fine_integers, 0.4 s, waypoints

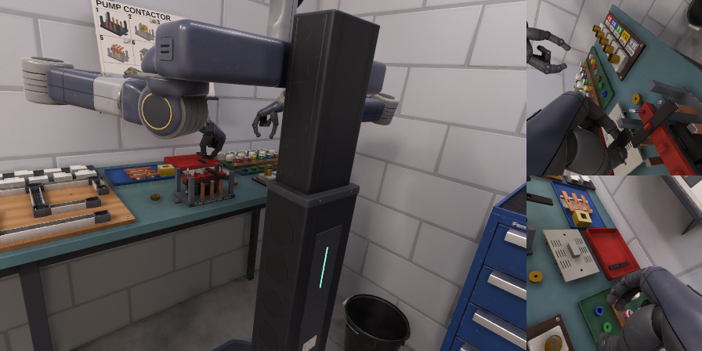R 401 -305 183, 0 0 -100, 81 58 0, 36, tips 15 21 124, 24 72 125, 7 73 126, -10 40 66, -22 39 60. L 355 -26 135, 42 1 -91, -2 100 0, 2, tips 15 -35 124, 17 -60 125, 7 -45 63, -10 -43 56, -22 -42 51. Base. Camera -473 450 390, 71 -63 -31, -63 -77 9
40127,-30479,18286,14337,27944,53,3616,1475,2149,12437,2398,7249,12524,673,7280,12575,-1021,4049,6635,-2160,3867,5983,35537,-2633,13480,-230,27086,109,225,1510,-3507,12392,1692,-5951,12544,668,-4513,6300,-1005,-4323,5561,-2197,-4185,5062,0,0,0

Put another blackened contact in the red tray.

40182,-30473,18310,14479,27949,36,3620,1495,2078,12434,2396,7254,12522,670,7285,12572,-1025,4058,6640,-2131,3863,5988,45160,-6682,12480,-219,27335,35,0,2010,-6207,11192,2059,-3245,11235,668,-4524,6307,-1018,-4350,5548,-2159,-4185,5056,39,-10,3
